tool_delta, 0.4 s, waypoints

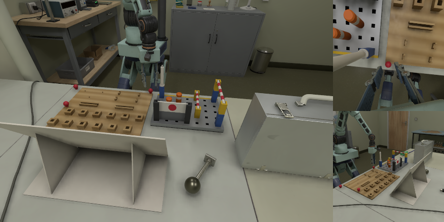R -74 456 805, 0 100 -1, -96 0 -26, 43. Base. Camera 533, 2 63 78, 100 -3 0

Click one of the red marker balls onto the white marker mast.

R498499538 B500500500
